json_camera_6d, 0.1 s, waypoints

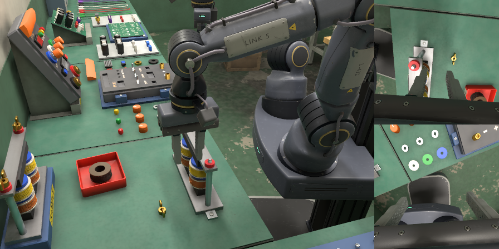R 44 -245 1054, 0 84 55, 2 -55 84, 110. L 2 64 708, 1 84 55, -96 16 -23, 35. Base. Camera 604, 0 -84 -55
{"right": {"position": [0.044, -0.245, 1.054], "rotation": [-1.000, -0.012, 0.021, 0.025, -0.546, 0.837], "gripper": 0.110}, "left": {"position": [0.002, 0.064, 0.708], "rotation": [0.284, 0.524, -0.803, -0.959, 0.160, -0.235], "gripper": 0.035}, "base": [0.000, 0.000, 0.000]}

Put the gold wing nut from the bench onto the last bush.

{"right": {"position": [0.044, -0.245, 1.054], "rotation": [-1.000, -0.013, 0.021, 0.025, -0.546, 0.837], "gripper": 0.110}, "left": {"position": [-0.052, 0.123, 0.738], "rotation": [0.284, 0.522, -0.804, -0.959, 0.157, -0.237], "gripper": 0.035}, "base": [0.000, 0.000, 0.001]}
